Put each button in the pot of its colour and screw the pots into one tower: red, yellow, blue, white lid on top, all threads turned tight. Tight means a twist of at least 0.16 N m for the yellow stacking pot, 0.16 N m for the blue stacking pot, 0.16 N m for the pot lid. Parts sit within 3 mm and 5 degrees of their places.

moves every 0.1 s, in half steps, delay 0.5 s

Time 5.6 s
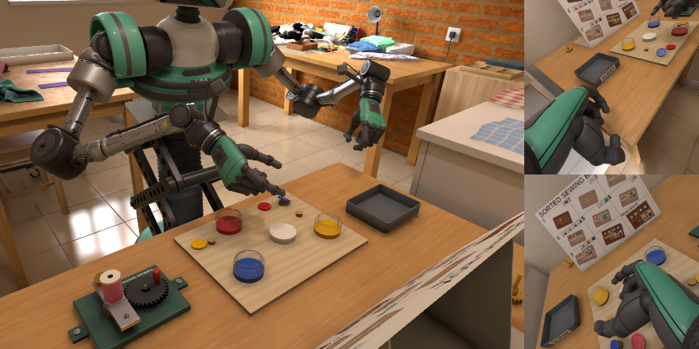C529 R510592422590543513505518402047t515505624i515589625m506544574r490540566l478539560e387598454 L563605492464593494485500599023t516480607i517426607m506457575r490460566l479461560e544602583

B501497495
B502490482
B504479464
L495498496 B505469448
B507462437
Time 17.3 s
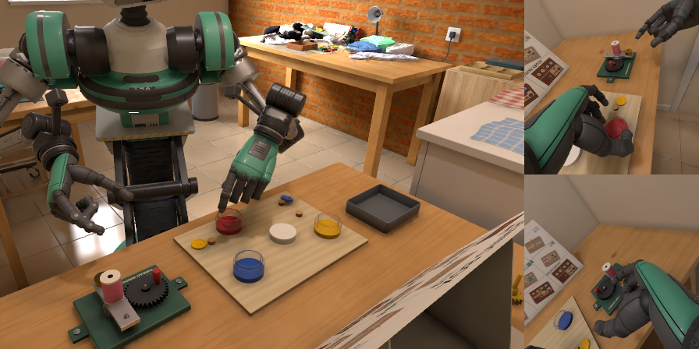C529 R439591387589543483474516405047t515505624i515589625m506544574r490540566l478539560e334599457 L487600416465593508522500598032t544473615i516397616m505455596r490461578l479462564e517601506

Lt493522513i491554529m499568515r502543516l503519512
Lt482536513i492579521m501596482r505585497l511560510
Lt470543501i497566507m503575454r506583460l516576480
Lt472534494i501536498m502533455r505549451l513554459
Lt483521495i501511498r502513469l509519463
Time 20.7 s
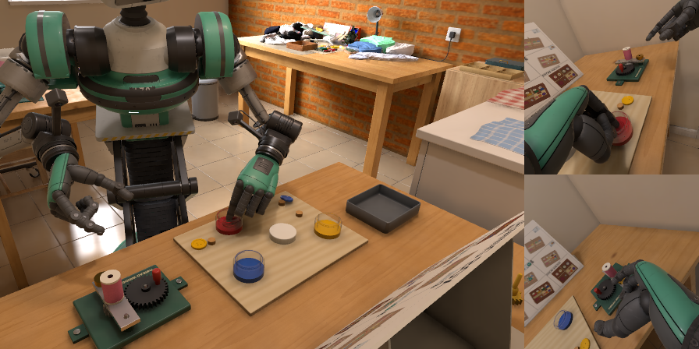C529 R439591387589542483474516405047t515505624i515589625m506544574r490540566l478539560e334599457 L488610414461590481512526596000t521456580i517452625m506457574r490460566l478462560e513611522

L500476500i500502499
L500464500i500499500
L500458500
L500460500i500499501
L501476501i500501500
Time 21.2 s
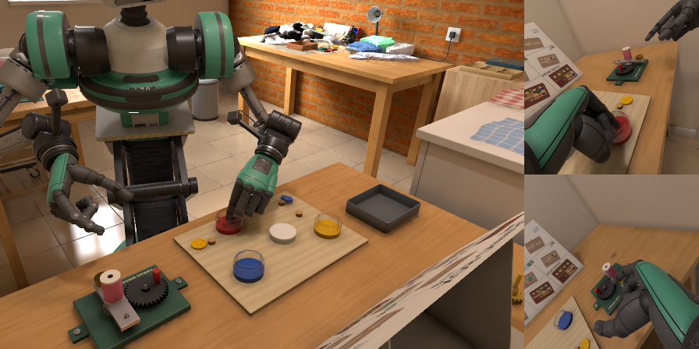C529 R439591387589542483474516405047t515505624i515589625m506544574r490540566l478539560e334599457 L488610414461590481512526596000t521456580i517452625m506457574r490460566l478462560e513611522

hold
Li500499500
Li500499500
hold
Lt500500507i499489503m500500504
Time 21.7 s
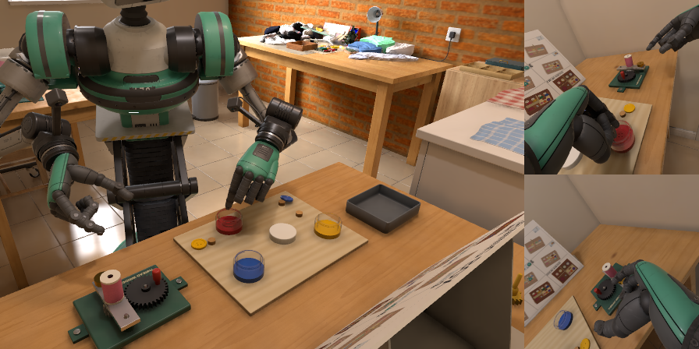C529 R439591387589542483474516405047t515505624i515589625m506544574r490540566l478539560e334599457 L488602414461590481512526596000t521456580i517452624m506457574r490460566l478462560e514609519

Lt498507528i498476505m499495522
Lt496531542i502453503m499473542
Lt495549534i506451499m500448544l501500500
Lt496547514i504468497m501449526
Lt499527500i505481495m501464507
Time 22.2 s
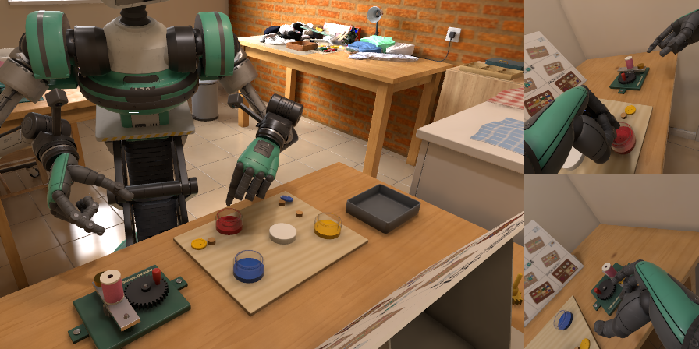C529 R439591387589542483474516405047t515505624i515589625m506544574r490540566l478539560e334599457 L488601414461590481512526596000t521456581i518454624m506457575r490460566l478462560e515608518

Lt500512498i503492498m501483500
Ll501499500
hold
hold
hold
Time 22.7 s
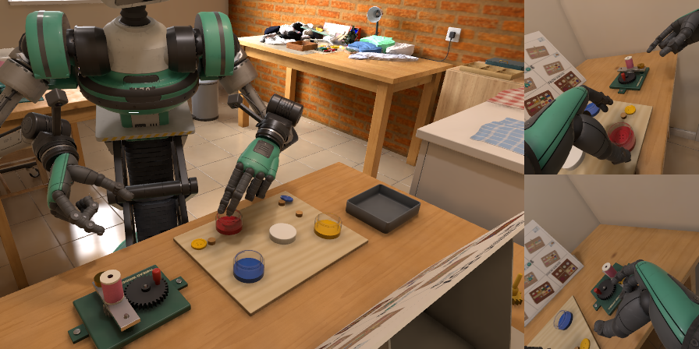C529 R439591387589542483474516405047t515505624i515589625m506544574r490540566l478539560e334599457 L488601414461590481512526596087t515505625i521401626m506405626r490460566l478462560e515608518

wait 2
L513498498503486494500t499492501i500506501m500503499
L530496498508474488500t499486501i500512501m500509499
L549492497511468486500t500485501i500514501m500512500
L566490494511468486500t500494500i500510500m500513500e512486490
L576492492511466486500t500496500i500504500m500506500
L578494493512466484500i500502500m500505500
